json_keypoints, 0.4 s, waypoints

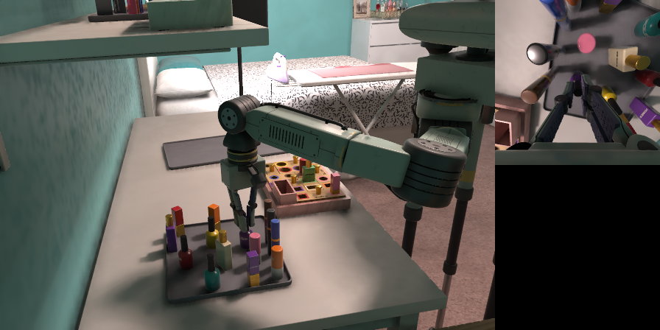R 698 -133 873, 0 0 -100, 100 -7 0, 12. Base. Camera 1073 562 1344, -45 -80 -39, -86 50 -4
{"arm": {"points": [697.5, -132.5, 992.7, 681.6, -131.6, 872.7, 713.5, -133.8, 872.7]}, "base": [0.0, 0.0, 0.000]}

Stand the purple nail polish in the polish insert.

{"arm": {"points": [690.4, -138.1, 1020.8, 677.1, -137.3, 900.8, 703.9, -139.2, 900.8]}, "base": [-0.1, -0.2, 0.000]}
